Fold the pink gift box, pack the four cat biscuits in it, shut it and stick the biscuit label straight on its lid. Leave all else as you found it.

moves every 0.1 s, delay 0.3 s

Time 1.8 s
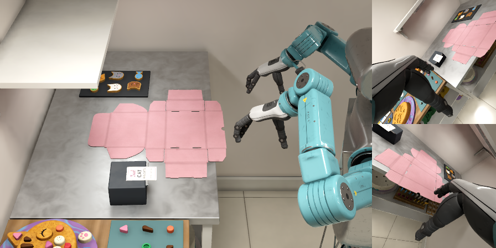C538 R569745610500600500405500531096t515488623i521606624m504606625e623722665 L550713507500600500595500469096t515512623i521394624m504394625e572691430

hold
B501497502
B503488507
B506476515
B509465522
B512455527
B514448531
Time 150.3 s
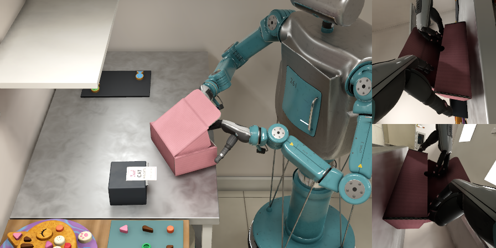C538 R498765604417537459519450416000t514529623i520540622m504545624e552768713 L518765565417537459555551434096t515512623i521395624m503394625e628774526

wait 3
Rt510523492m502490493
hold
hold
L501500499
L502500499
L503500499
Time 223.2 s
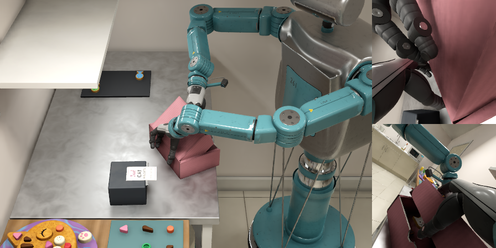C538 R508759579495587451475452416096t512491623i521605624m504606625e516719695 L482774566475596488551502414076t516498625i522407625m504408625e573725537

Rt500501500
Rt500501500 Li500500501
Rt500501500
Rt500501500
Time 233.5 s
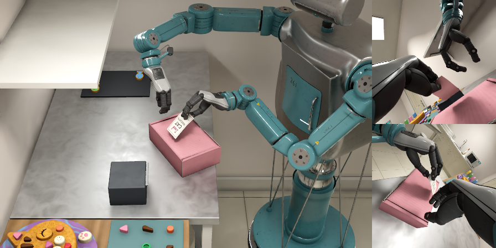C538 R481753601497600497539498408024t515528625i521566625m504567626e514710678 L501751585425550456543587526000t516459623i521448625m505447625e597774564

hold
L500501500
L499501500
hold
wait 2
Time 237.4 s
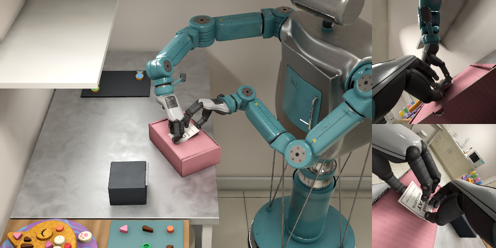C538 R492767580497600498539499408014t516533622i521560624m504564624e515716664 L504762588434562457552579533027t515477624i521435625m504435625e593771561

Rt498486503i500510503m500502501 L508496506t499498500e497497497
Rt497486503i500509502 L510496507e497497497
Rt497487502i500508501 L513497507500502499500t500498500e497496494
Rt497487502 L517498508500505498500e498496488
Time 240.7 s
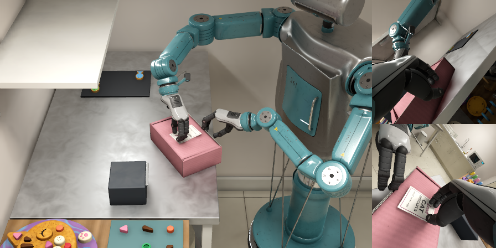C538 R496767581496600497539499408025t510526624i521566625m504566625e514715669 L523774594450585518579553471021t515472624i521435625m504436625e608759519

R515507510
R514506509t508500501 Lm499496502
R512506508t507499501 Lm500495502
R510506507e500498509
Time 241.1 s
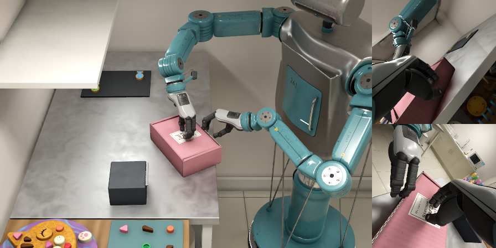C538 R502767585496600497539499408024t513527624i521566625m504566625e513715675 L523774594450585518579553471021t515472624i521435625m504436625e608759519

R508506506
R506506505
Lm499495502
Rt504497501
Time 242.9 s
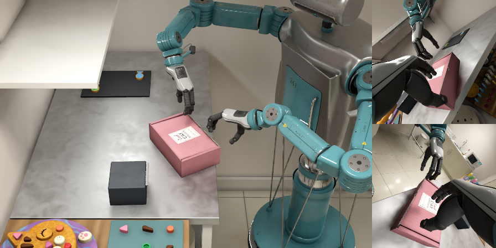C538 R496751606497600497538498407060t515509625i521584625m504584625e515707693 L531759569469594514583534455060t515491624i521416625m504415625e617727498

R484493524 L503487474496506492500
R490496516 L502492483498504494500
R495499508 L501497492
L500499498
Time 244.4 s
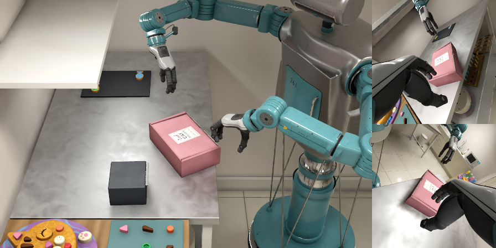C538 R484746624497600498538499407060t515509625i521584625m504584625e517707700 L534749548489599509581514442060t515491624i521416625m504415625e620717496

hold
hold
hold
hold
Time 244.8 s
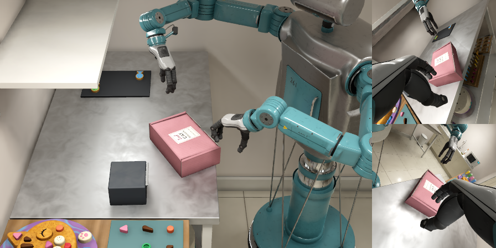C538 R484746624497600498538499407060t515509625i521584625m504584625e517707700 L534749548489599509581514442060t515491624i521416625m504415625e620717496

hold
hold
hold
hold
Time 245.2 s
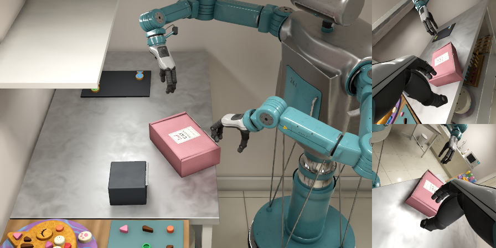C538 R484746624497600498538499407060t515509625i521584625m504584625e517707700 L534749548489599509581514442060t515491624i521416625m504415625e620717496

done
